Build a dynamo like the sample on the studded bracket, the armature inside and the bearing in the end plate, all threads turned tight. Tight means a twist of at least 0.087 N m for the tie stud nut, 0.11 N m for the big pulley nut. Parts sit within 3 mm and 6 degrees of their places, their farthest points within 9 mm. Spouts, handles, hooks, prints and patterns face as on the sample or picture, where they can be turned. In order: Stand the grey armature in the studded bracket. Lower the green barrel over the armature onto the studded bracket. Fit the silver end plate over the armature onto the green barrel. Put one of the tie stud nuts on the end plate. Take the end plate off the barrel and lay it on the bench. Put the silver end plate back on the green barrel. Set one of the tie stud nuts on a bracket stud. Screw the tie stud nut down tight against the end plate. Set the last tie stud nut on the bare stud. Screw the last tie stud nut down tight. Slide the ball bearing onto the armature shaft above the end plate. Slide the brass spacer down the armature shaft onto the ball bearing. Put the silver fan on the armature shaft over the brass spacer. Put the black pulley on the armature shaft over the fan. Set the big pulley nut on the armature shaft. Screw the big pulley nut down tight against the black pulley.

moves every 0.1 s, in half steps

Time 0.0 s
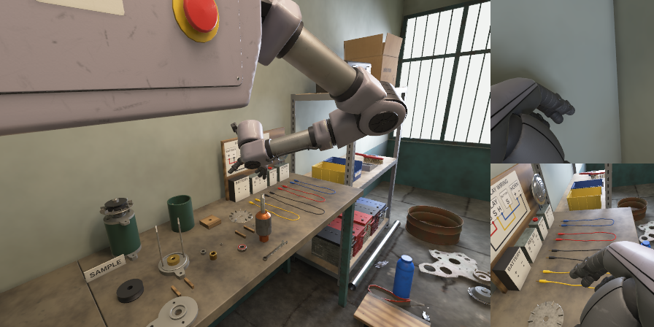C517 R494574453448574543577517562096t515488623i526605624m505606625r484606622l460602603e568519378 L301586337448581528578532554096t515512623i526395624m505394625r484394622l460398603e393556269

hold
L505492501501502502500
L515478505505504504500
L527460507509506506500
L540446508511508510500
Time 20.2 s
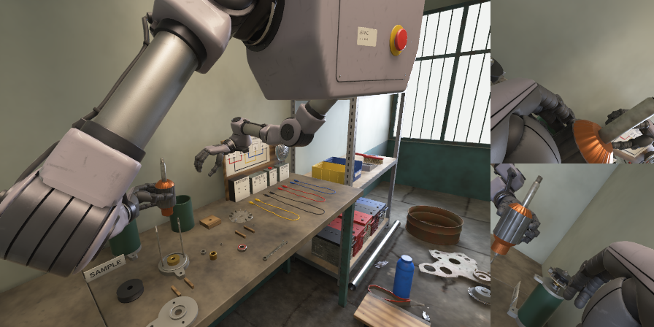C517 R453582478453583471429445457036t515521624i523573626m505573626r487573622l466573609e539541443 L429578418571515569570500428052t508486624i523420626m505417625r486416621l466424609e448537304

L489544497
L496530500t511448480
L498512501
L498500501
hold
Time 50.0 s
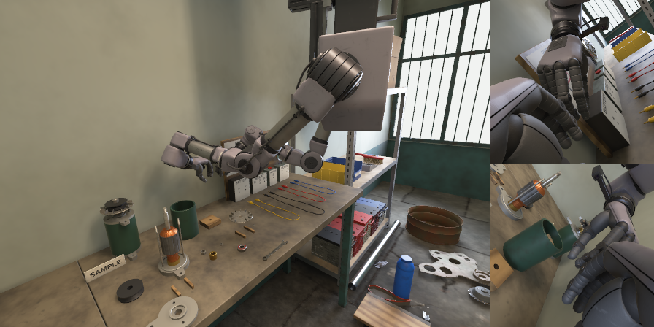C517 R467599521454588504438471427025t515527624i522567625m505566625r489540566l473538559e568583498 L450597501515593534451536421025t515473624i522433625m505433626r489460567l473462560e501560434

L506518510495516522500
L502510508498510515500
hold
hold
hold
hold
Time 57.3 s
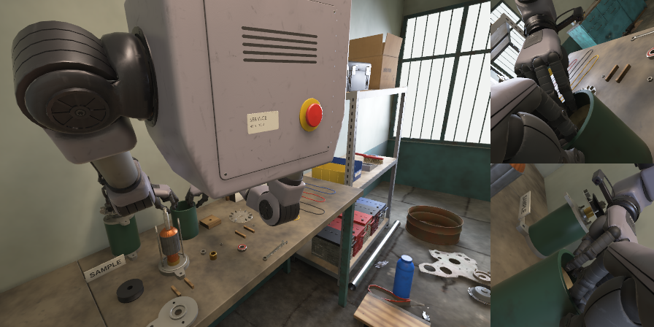C517 R440616470463589528409472469000t514540623i521553625m505556624r489540559l473538554e517584396 L417616462521595522410528466000t514459623i521446626m505443624r489460560l473462555e426561380

Rr500501497l500501498
Lt509459473r500499497l500499498
hold
Rm500478486r500501499l500501498 L498498501
L498498504r500499499l500499498
hold
Rt510542472r500501499l500501499
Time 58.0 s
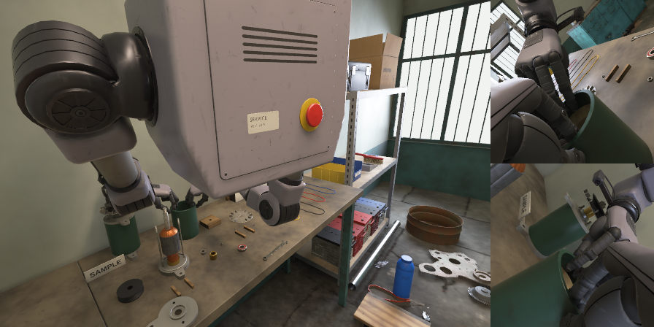C517 R440616470463589528409472469000t514540623i521553625m505555624r488542557l472539551e517584396 L417616462521595522410528466000t514459623i521446626m505443624r488458556l472461551e426561381

hold
hold
R496494500 L497494502
R496488500 L497488502
R497476502 L497476502
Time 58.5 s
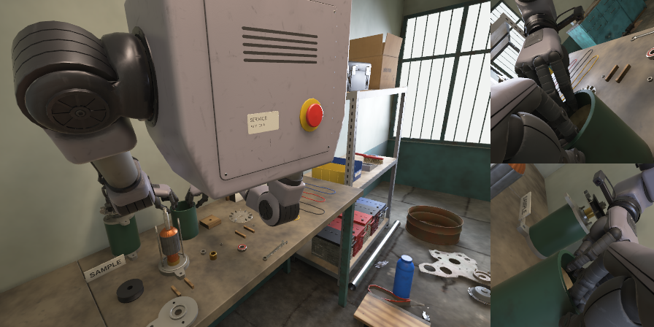C517 R440616469463589527409472469000t515540623i521553625m505555624r488543556l472540550e517584396 L417615462521595522410528466000t514459623i521446626m505443624r488458556l472461551e426561381

R498464504 L499464503
R499460505 L499460505
R499460503 L498460504
R498472501 L497472502
R498484501 L497484502
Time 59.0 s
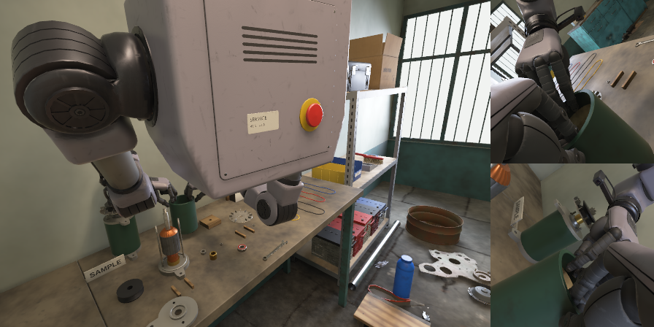C517 R440609469463589528409472469000t515540623i521553625m505555624r488543556l472540550e515583396 L417608462521595522410528466000t514459623i521446626m505443625r488458556l472461551e427562380

hold
hold
hold
hold
R499492505 L498494504
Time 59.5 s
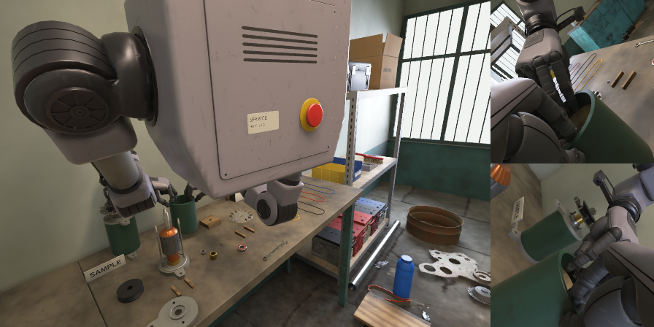C517 R440609469463589528409472469000t515540623i521553625m505555624r488543556l472540550e515583396 L417608462521595522410528466000t514459623i521446626m505443625r488458556l472461551e427562380

R497492507 L497494507
hold
hold
Lt510459472i498528484r500499500l500499500
hold
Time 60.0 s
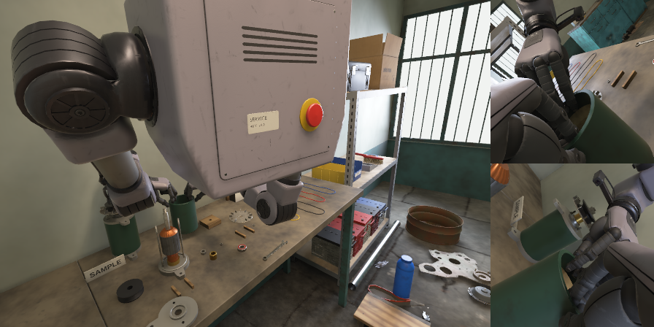C517 R440609470463589528409472469000t515540623i521553625m505556624r488543556l472540550e515583397 L417608462521595522410528466000t515459623i521446626m505444624r488457556l472460551e427561380

R499490503 L499490503
R499482503 L498482504
R496466505 L496468505500498500500
R494446509499498503500 L494448506500496500500
R489428513499494503500t509542473m500477485 L491428508502492499500
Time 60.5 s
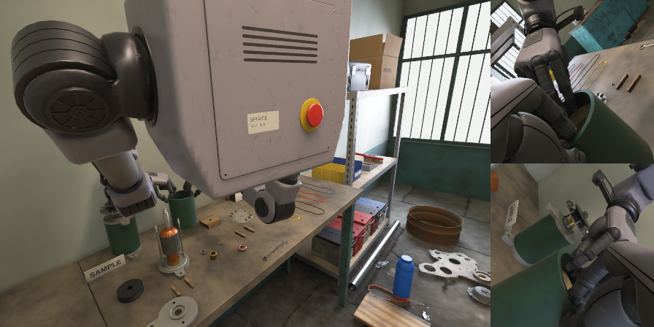C517 R439602470462588527410471468000t515540623i521553625m505556624r488543556l472540550e514583398 L416602462521595522411528464000t515459623i521446626m505444624r488457556l472460551e428561380

R485412521500488500500 L488412512502488499500
R481402526500486500500 L484404512500484500500
R478400530500484500500 L482402516500484500500
R478402530500484500500 L483402515502482499500
R476402531501482502500 L482402513502482499500
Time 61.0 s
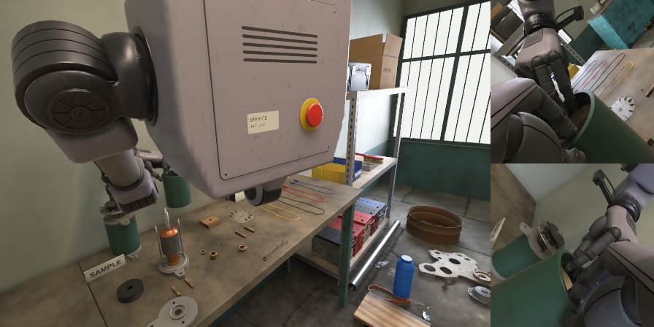C517 R434579476459589522415472456000t515540623i521553625m505556624r488543556l472540550e507576413 L413579465517595525417528452000t515459623i521446626m505444624r488457556l472460551e428560382

R476398531499482503500 L482400513500482500500
R476400531498482501500 L482400516500482500500
R478402530500484500500 L483404515500482500500
R478412525501486502500 L484414512502484499500
R483426522501488502500 L487428510502488499500
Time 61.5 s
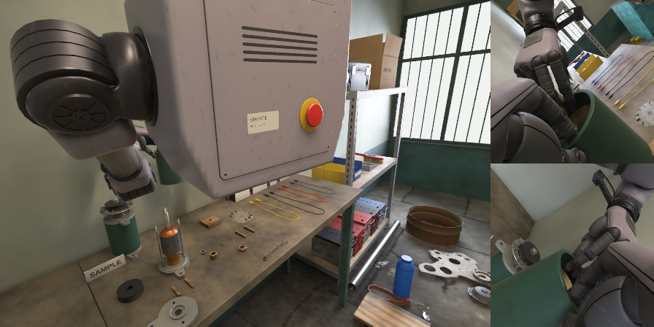C517 R429557482456589516423472443000t515540623i521553625m505556624r488543556l472540550e500563431 L409557468514595528425528440000t515459623i521446626m505444624r488457556l472460551e426554387

R489448516498492501500 L490448506500490500500
R495466510498496501500 L493466504500494500500
R498482504
hold
L497494502
hold
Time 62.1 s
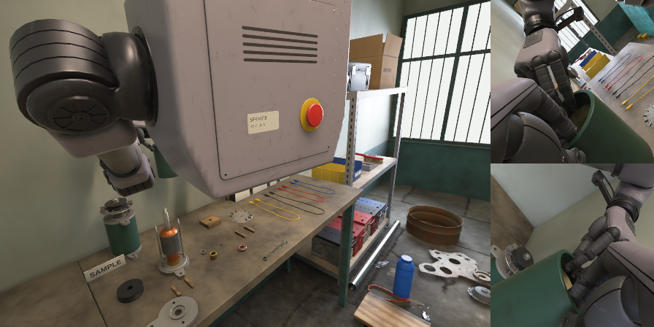C517 R427552484456589514425471441000t515540623i521553625m505556624r488543556l472540550e498558436 L408552469513595528427528438000t515459623i521446626m505444625r488457556l472460551e425552388

B500499501
B499496505
B498491512
B497485519
B496478527
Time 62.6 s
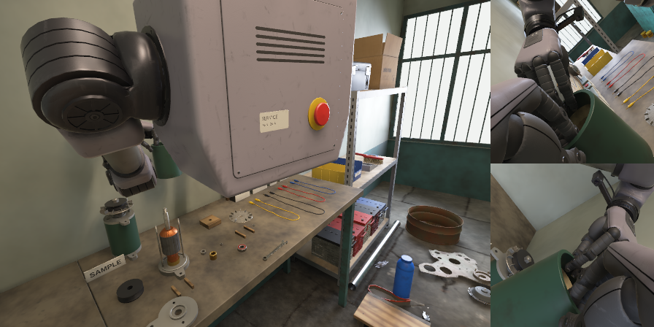C517 R426552482455589512427471438000t515540623i521553625m505556624r488543556l472540550e498558437 L407552467512595528429528435000t515459623i521446626m505444625r488457556l472460551e426552387

B495472534
Rm500476484 B494467540
B493463547
B492459552
B492454558
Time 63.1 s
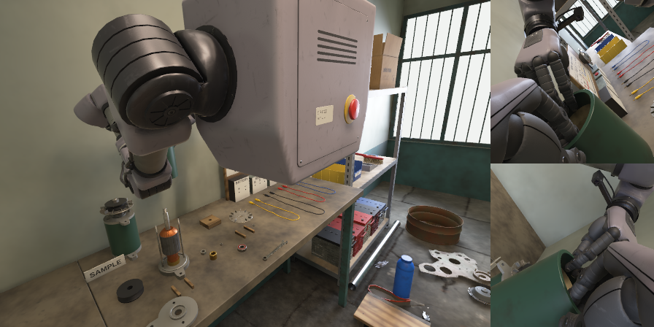C517 R422552477454589505438471427000t515540623i521553625m505556624r488543556l472540550e500558443 L406552459507595530440528425000t515459623i521446626m505444625r488457556l472460551e437552384

B491448564
B491445568
B491441573
B491439576
B491436580
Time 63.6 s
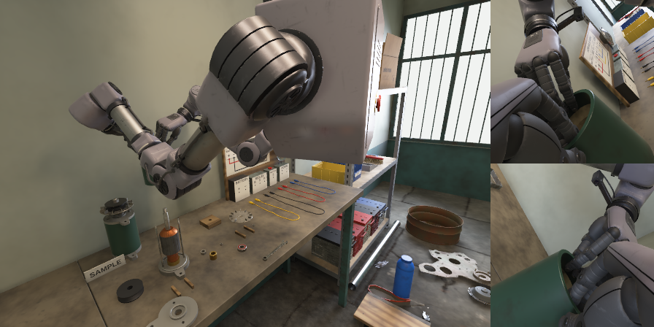C517 R417552468454589493458471414000t515540623i521553625m505556624r488543556l472540550e501558455 L406552446499595531462528412000t515459623i521446626m505444625r488457556l472460551e455552382

Lt509459473i498529483m500521487 B490434583
B490431586
L498492501 B490430587
B490429588
B490427590
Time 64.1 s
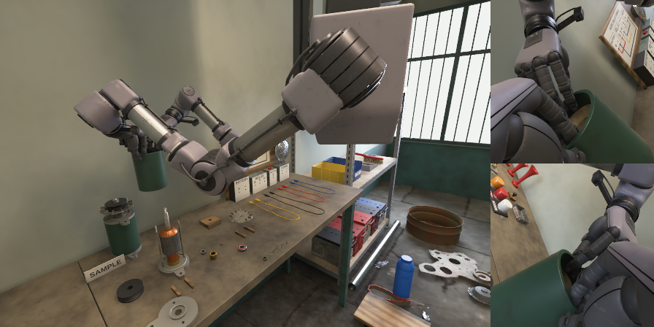C517 R414552456459589479487471405000t515540623i521553625m505556624r488543556l472540550e499558469 L411552432490595529491528405000t515459623i521446626m505444625r488457556l472460551e477552385

B490429589
B490429589
B490430588
B490431586
B490434582
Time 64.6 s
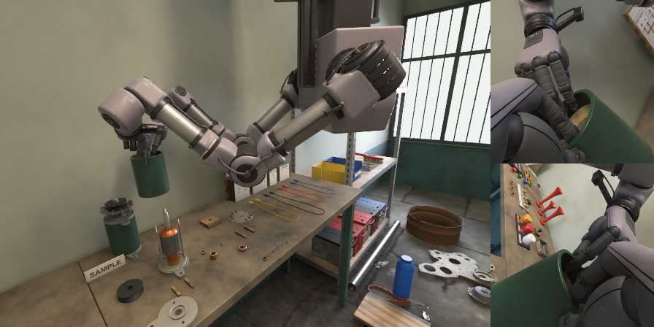C517 R416552443467589467517471406000t515540623i521553625m505556624r488543556l472540550e492558482 L420552419481595525520528406000t515459623i521446626m505444625r488457556l472460551e497552395

B490436580
B490438577
B491442573
B492446567
B492450562
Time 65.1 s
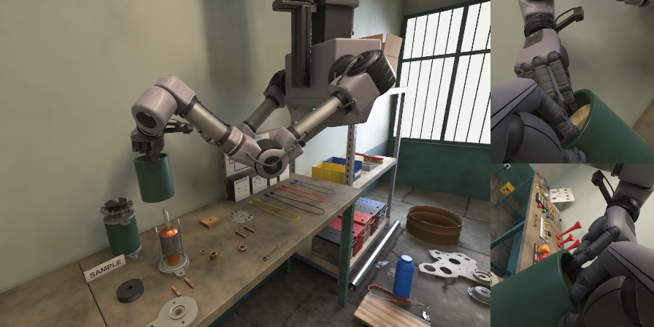C517 R420552433477589460541471413000t515540623i521553625m505556624r488543556l472540550e483558491 L430552411475595519544528415000t515459623i521446626m505444625r488457556l472460551e511552408

Rt510542473m500475483 B492455556
B493460550
R497492499498500501500 B493464546
B494469540
B495474533
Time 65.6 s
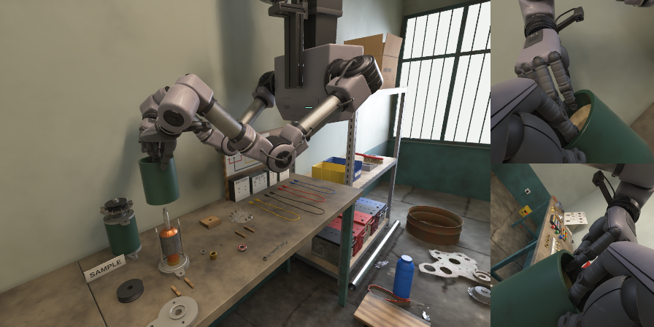C517 R424552428484589456555472422000t515540623i521553625m505555624r488543556l472540550e476558495 L438552408473595514558528424000t515459623i521446626m505444625r488457556l472460551e518552419

B496480525
B497486517
B498491511
hold
hold
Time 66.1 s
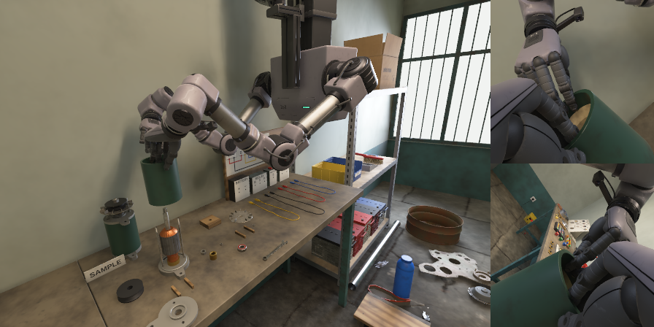C517 R425552427486588456559472424000t515540623i521553625m505555624r488543556l472540550e473558496 L440552407472595513561528426000t515459623i521446626m505444625r488457556l472460551e520552423

hold
R496498500498500501500 L497498499
R494506501 L496506500
R490520503498498501500 L493520504498496501500
R489532504498496501500 L491532505
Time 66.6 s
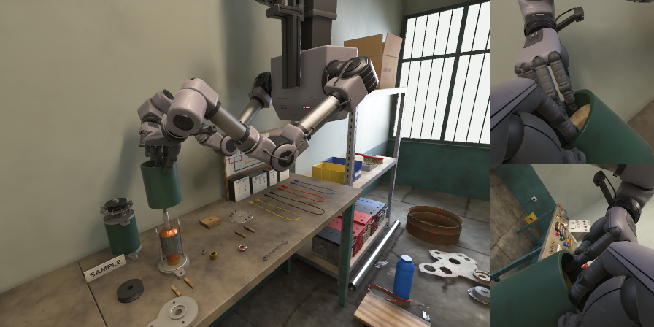C517 R424556427486588455560472425000t515540623i521553625m505555624r488543556l472540550e474559497 L439556408472595512562527427000t515459623i521446625m505444625r488457556l472460551e521553424

R487542506498496501500 L491542505499496503500
R488548503498498501500 L492548502499496503500
R491554501 L494554501
R496558500 L496558500t510460474
R498560501i498478488m500475482 L497560499
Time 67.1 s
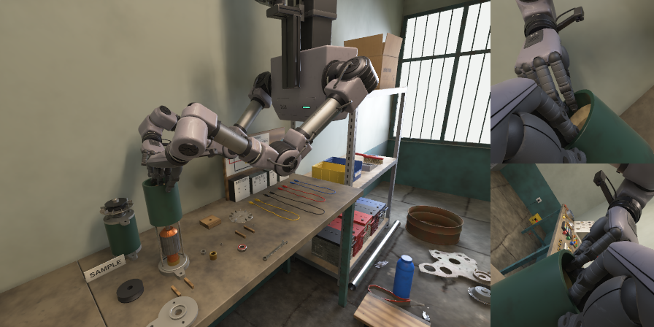C517 R422572427486588454562472427000t515540623i521553625m505555624r488543556l472540550e476563501 L438571409471595511564528428000t516460623i521446625m505444625r488457556l472460551e524558428

R497560499 L499562498
R497556499 L498556497
R497546499 L498548497
R497538499 L498538497
R497532499 L499532498
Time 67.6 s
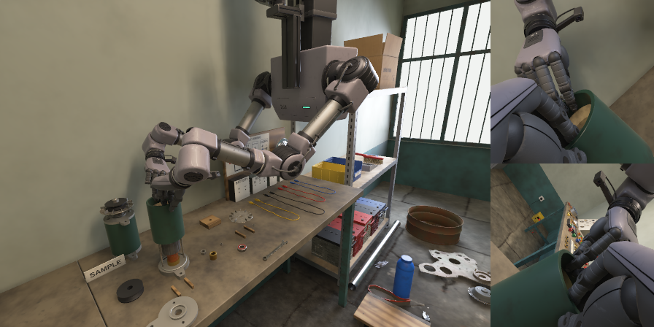C517 R422587427486588454562472427000t515540623i521553625m505555624r488543556l472540550e479567503 L438586409471595511563528428000t516460623i521446625m505444625r488457556l472460551e528562429

R496526500 L498526497
R496526500 L496526498
R497532499 L498532497
R497538499 L499538498
R497544499 L499544498
